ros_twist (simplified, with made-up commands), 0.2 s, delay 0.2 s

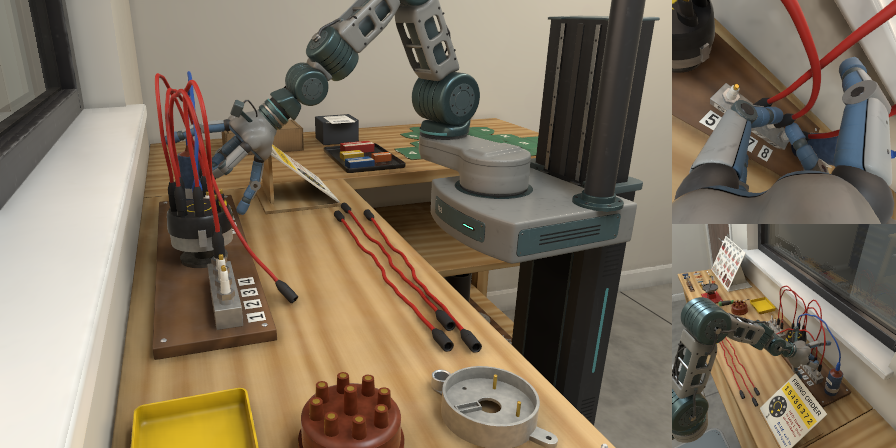R 621 -145 974, 77 -9 -63, -11 -99 0, 11, tips 0 -15 156, 97 0 156, 0 15 156, -97 0 156. Base. Camera 755 963 1283, -32 -88 -36, -94 34 -2

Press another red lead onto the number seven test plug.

twist: {linear: {x: 0.000, y: 0.000, z: 0.005}, angular: {x: 0.08, y: 0.34, z: 0.02}}
gripper: {position: 0.015}
thumb: {thumb_x: 0.000, thumb_y: -0.005, thumb_z: 0.000}
index: {index_x: 0.000, index_y: 0.000, index_z: 0.000}
middle: {middle_x: 0.000, middle_y: 0.000, middle_z: 0.000}
ring: {ring_x: 0.000, ring_y: 0.000, ring_z: 0.000}
cmd_vel: {linear: {x: 0.000, y: 0.000}, angular: {z: 0.00}}
